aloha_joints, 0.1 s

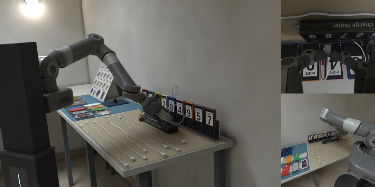R joints 0 73 -56 123 -8 -75 -1, 492 -438 70, 63 -42 -66, 61 79 8, 8, tips 0 -18 159, 30 94 176, 0 13 161, -30 94 177. Torso joints 868. Base. Camera -991 -1081 537, 86 47 -19, 46 -88 -7
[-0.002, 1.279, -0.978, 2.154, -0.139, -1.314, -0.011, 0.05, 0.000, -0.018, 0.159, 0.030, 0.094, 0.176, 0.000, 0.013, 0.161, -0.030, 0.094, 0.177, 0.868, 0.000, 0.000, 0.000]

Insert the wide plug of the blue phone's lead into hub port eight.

[0.003, 1.283, -0.972, 2.152, -0.131, -1.319, -0.013, 0.00, 0.000, -0.011, 0.155, 0.030, 0.094, 0.176, 0.000, 0.002, 0.155, -0.030, 0.094, 0.177, 0.868, 0.000, 0.000, 0.000]
